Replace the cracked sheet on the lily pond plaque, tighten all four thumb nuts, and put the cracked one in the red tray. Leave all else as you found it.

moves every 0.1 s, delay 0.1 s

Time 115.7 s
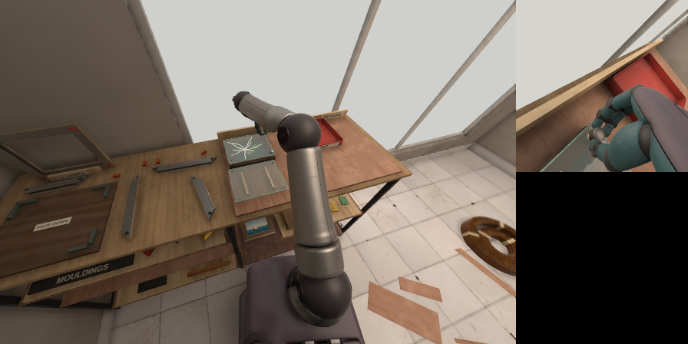C550 R506636430500600500572500569011t516535623i523562625m505559624r490541558l479540552e527563331

R501501498501427500500e572494491
R500501498501428500500t502523491r499501499l500501499
R500501498501431501500
R500500498501432501500
R501500499501433502500e566565524
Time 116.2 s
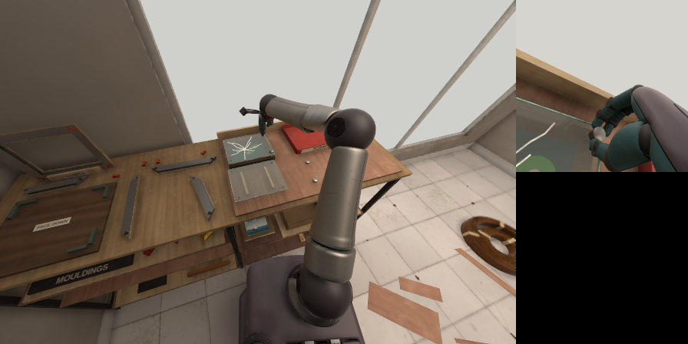C550 R506636429501600499487501599011t515536623i523562625m505560624r490542556l478542551e552560327

R501499499501433502500
R501499499501433502500
R501500499501434502500
R501500499500437502500
R500500498500447502500
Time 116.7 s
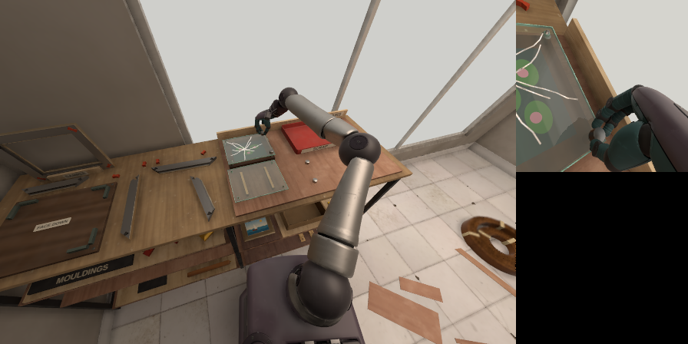C550 R506636429502600500416501554011t515535623i523562625m505560624r490542556l478542551e568584337

R500500498499460502500t501515494i499492497m500493497
R499500497499475501500t500504499i500498500m500499500
R499500497499489501500t500499500i500502500m500502500
R500498497500503500500t500497500i500504500m500504500
R500497497500518500500t500493500i500507500m500507500r500500501l500500501e530490490
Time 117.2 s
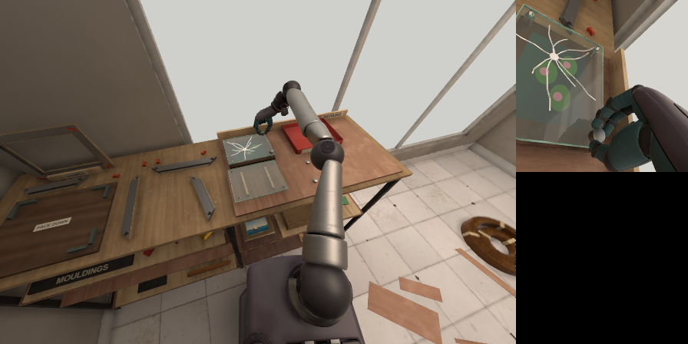C550 R507636430500600500400500506013t515533624i524562625m505561625r490542556l478542551e553595346

R501496498500535500500t500490500i500507500m500510500r500500503l500499504
R501496498500549501500m501507500r500499503l500499503
R500497497500559501500t500496501m501503501r500498507l501498505
R500499496500565501500r500499505l500500503e517438465
R499500497500567501500l500500503e490431466
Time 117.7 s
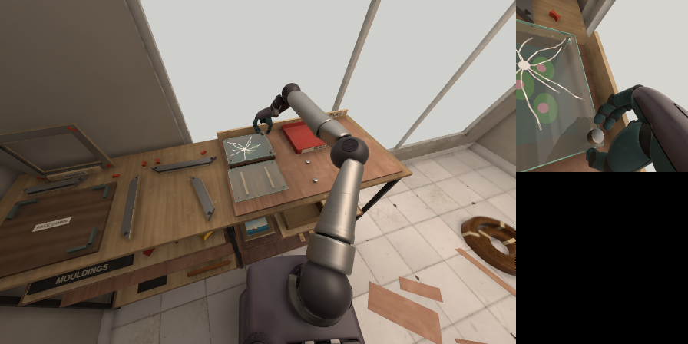C550 R506635429501600500412501548033t515523624i524570625m506571625r490541560l478540555e567586338

R500501497501567501500r500500502l500500502
R500500498501567501500r500500502
R501499499501568501500e428450481
R501496500502570500500r500500501l501500501
R501495501502572500500
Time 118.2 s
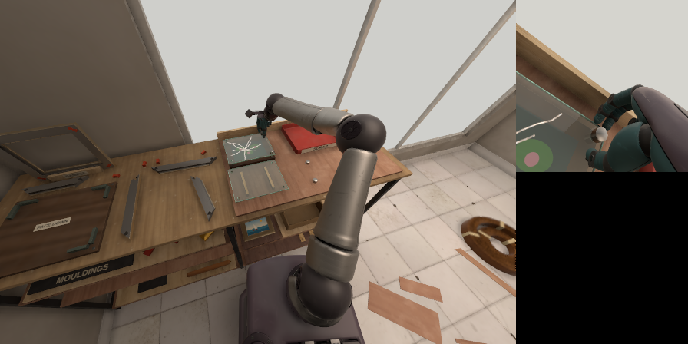C550 R506636429500600498480502598032t515523625i524570625m506570625r490541565l478540558e555561328

R501495501502575499500e426505508
R500495501502576499500l500499501e431525519
R500497500501574498500t500506500i500494500m500493500e438541527
R498500499501562498500i500489500m500490500
R498502497500546499500t500506500m500494500
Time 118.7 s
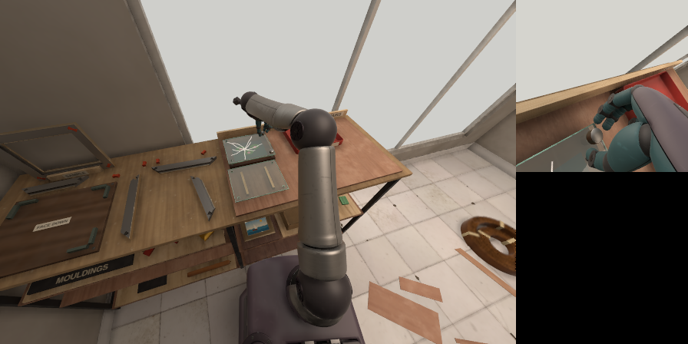C550 R507636430498600500569501572030t515524625i524569625m506569626r490540566l478539560e529562330

R498502497500528499500t500505500i500495500m500495500
Rt500505500i500498500
Rt500503499m500498499
Rt501510496i499494498m500495497r500500498l501501498
Rt501513495i498491497m500493496r500500497
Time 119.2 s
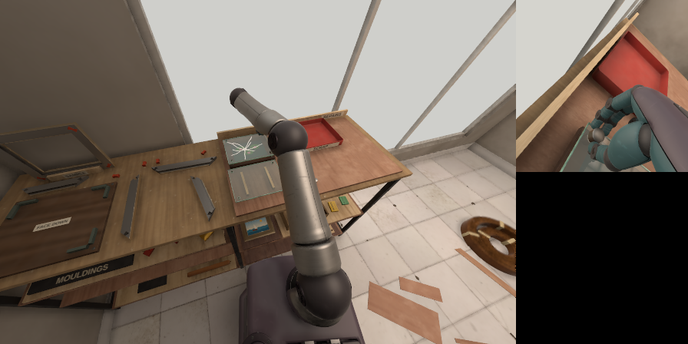C550 R506636429500600501592500539015t515532625i524562626m506561626r490540566l478539560e519572336

Rt502515495i498490497m500492497l501501497
Rt502515495i498489496m499492497r500500497
Rt502516494r500500497l501500498
R500499499500495500500t501518494i498487496m499490496l500500498
R501499498500487500500t502521492i497486495r500500497l500500498
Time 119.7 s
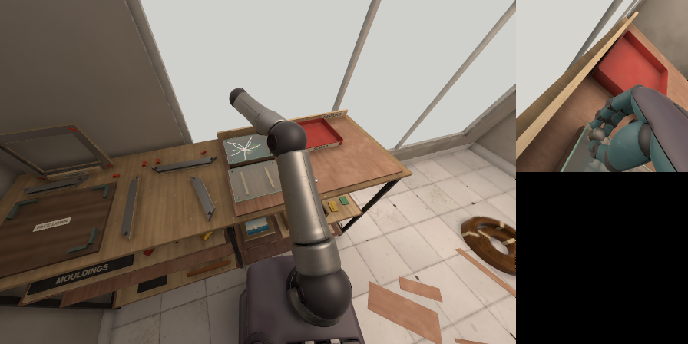C550 R506637429500600500592500538011t515534623i524561625m505559625r490540561l479540556e519572336

R501499498500471500500t502522492i497485495m500489495l500500498
R502499498500452500500t502523491i497485494r500501497l500501498
R502499498500437500500t502522491l500501498e551459475
R501499498500429500500t502520492i497487495m500490495r500501498l500501498
R501499497501427500500t502517494i498489496m500492496r500501498l500501498
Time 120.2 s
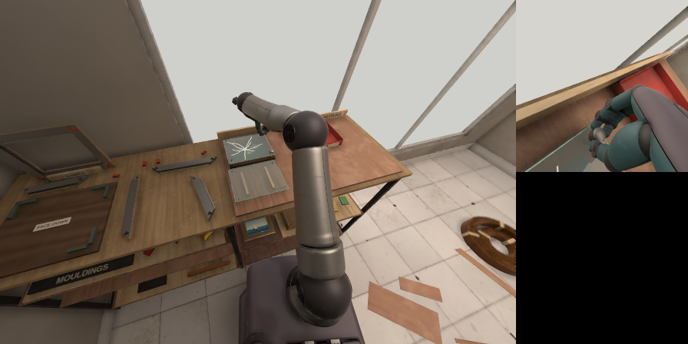C550 R507637429500600499563501578010t515534623i524559625m505558625r490541558l478541553e528562330

R501499497501427501500t502515495i498490497m500493497
R500499497501429501500t501513496i498491497m501494498r500501499e579516502
R500499498501431501500t501512496r499502499
R501499498501432501500t501509497i498491497m500494497
R501498499501433501500t502508497i498492497m500494497
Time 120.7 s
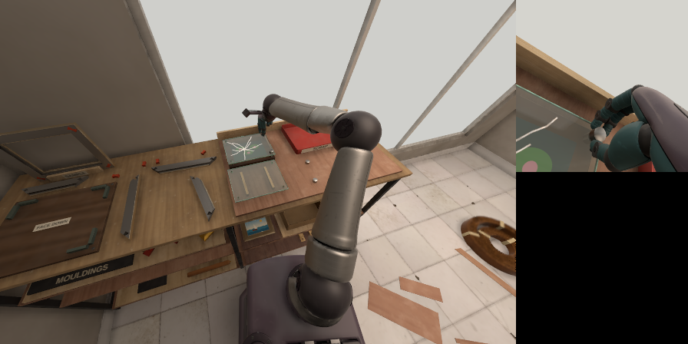C550 R506637429501600499474501597010t514535623i524560625m506560625r490543556l478542551e554560327

R502498499501433502500t503510497i498491497
R502498499501434502500t503514495i498490496m500492496
R502498500500435502500t504523492i497486495m500489495
R502498499500440502500t504524491m500488495
R502499499500450502500t503525490i497485494
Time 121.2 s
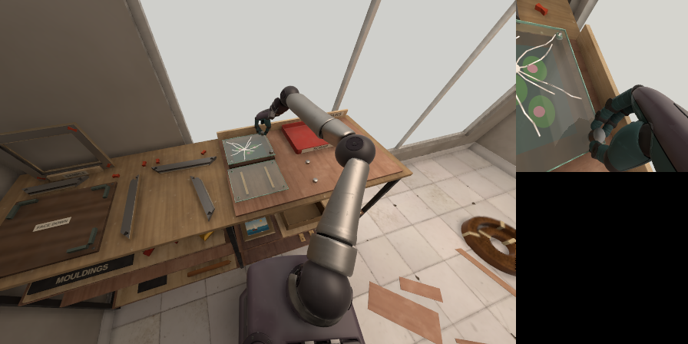C550 R506636429501600500410501543010t515534624i524560625m506559625r489543556l478542551e568584337

R502499498500464502500t501514496i498491497m499493497
R501499498500478501500t499501499i500498499m499499499
R501498498500492500500t499497500i500501500m500502500
R501496498500506500500t499495500i500503500m500504500e510498497
R502495498500522499500t500491500i500509499m500511499r500499502l500499501e535487487
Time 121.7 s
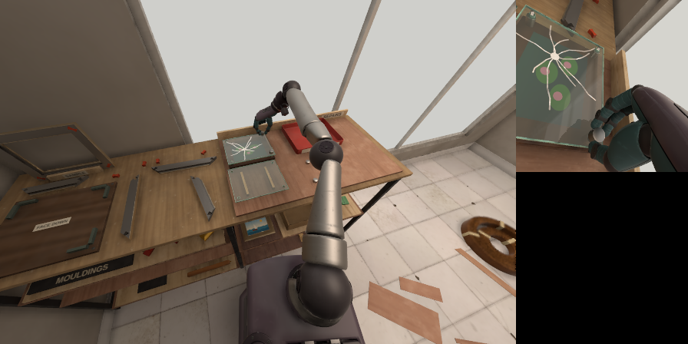C550 R506636429499600500400499506014t515532624i524562626m506560625r489543556l478542551e553595346

R502495498500539500500t500491500i499510499m500512499r500498504l501498503
R501496498500552500500t500495501m500509500r501496505l501498506
R500498497500561501500i500503501m500503501r500499506l501499503
R499500497501565501500i500500501m500499501r500500503l500500502
R499501497501567501500r500500502l500500502e484430467
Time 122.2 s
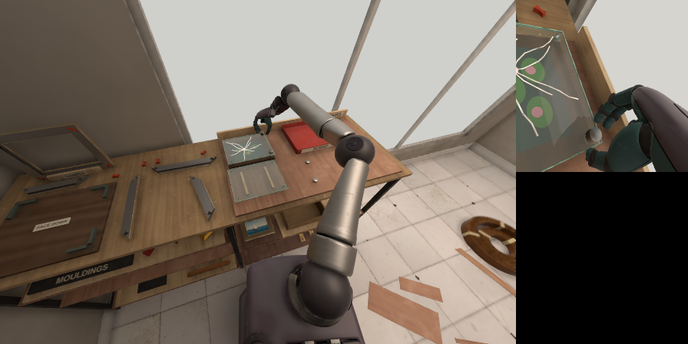C550 R506635429501600499419501558034t515523625i524572625m506572625r490540562l478540556e568585338

R500501497501567501500i500499500r500500502
R500500498501567501500t500499500
R501499499501568501500r500500502l501500502e427453482
R501497500502570500500r500500502
R501495501502573500500
